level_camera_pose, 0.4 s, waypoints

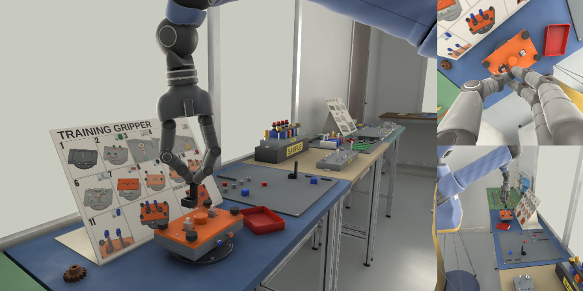R -53 169 590, 8 100 5, 96 -9 25, 0, tips 0 -10 176, 15 11 179, -15 6 177. Base. Camera 342, 0 19 98, 100 1 0
R487542397508600505596491525000t500500500i500500500m500500500 B500500500

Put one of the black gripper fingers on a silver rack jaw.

R486547395508600504596491525000t500505498i500492497
